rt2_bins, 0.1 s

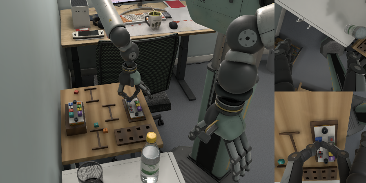R 328 -221 870, 0 -1 -100, -89 46 -1, 0, tips 0 -8 143, 23 96 135, 0 7 146, -23 92 137. L 483 310 1095, 0 0 -100, 0 -100 0, 126, tips 0 76 145, 23 -74 147, 0 -74 147, -23 -74 147. Camera 935 525 1629, -53 -60 -60, -76 65 1

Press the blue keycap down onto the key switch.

0 128 128 134 128 128 128 255 128 129 128 128 126 129 128 127 128 128 128 128 129 128 128 128 128 128 0 128 128 128 128 128 128 128 128 128 128 128 128
